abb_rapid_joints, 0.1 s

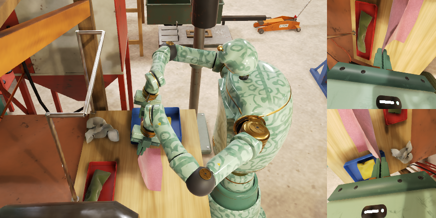R joints 107 11 -84 94 122 -117 31, 493 7 251, 30 0 -95, 95 0 30, 2. L joints 106 50 -82 114 123 -114 11, 490 220 250, 30 0 -95, -95 0 -30, 2. Torso joints 332. Base. Camera 403 1072 1235, 0 -75 -66, -100 1 0
T_ROB_R: MoveAbsJ [107.0,11.0,-83.8,93.9,122.0,-117.3,31.5], vmax, fine, tool0;
T_ROB_R: g_MoveTo 1.9;
T_ROB_L: MoveAbsJ [106.1,50.4,-82.3,114.0,123.1,-113.9,10.5], vmax, fine, tool0;
T_ROB_L: g_MoveTo 1.9;
Set_torso [331.5];
Set_base [0.0,0.0,0.0];

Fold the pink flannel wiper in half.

T_ROB_R: MoveAbsJ [103.7,10.4,-83.5,90.5,116.9,-116.0,27.6], vmax, fine, tool0;
T_ROB_R: g_MoveTo 0.0;
T_ROB_L: MoveAbsJ [102.3,49.0,-81.5,110.7,117.6,-111.4,7.1], vmax, fine, tool0;
T_ROB_L: g_MoveTo 0.0;
Set_base [-0.1,0.1,0.0];
